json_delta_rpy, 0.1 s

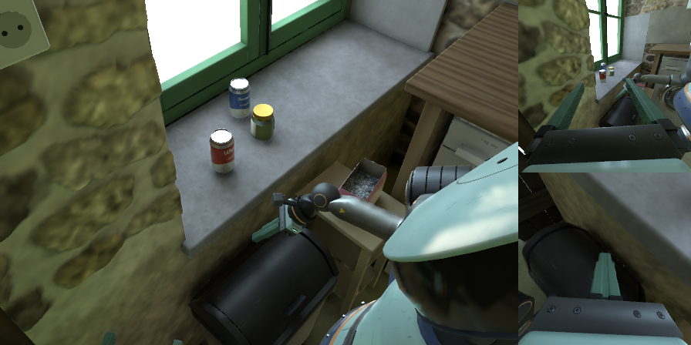R 377 -384 553, 64 21 -74, 31 -95 1, 0. L 384 69 927, 19 -98 -7, -98 -20 5, 80. Camera 182 227 1500, 21 -64 -74, -95 -32 2

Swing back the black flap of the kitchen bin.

{"right": {"position": {"x": 6.3, "y": 3.6, "z": -19.3}, "rotation": {"roll": -0.2, "pitch": 0.8, "yaw": 2.4}}}
